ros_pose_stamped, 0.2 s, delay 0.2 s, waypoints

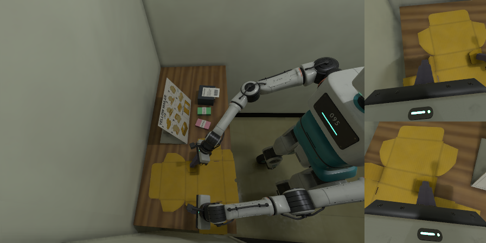R 693 -46 23, 47 16 -87, -6 -97 -22, 0. L 741 186 72, 41 -17 -89, -21 -97 9, 0. Base. Camera 686 261 1061, 2 -51 -86, -98 15 -11
right_pose: {position: {x: 0.6935, y: -0.0458, z: 0.0233}, orientation: {x: -0.964, y: 0.057, z: -0.239, w: 0.100}}
right_gripper: {position: 0.0000}
left_pose: {position: {x: 0.7405, y: 0.1861, z: 0.0717}, orientation: {x: 0.969, y: -0.095, z: 0.220, w: 0.067}}
left_gripper: {position: 0.0000}
base: {forward: 0.0000, left: 0.0000, turn_left: 0.000}

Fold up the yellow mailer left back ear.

right_pose: {position: {x: 0.6916, y: -0.0448, z: 0.0118}, orientation: {x: -0.966, y: 0.057, z: -0.232, w: 0.100}}
left_pose: {position: {x: 0.7281, y: 0.1237, z: 0.0423}, orientation: {x: 0.961, y: -0.113, z: 0.214, w: 0.134}}
left_gripper: {position: 0.0001}
base: {forward: 0.0001, left: -0.0001, turn_left: 0.000}
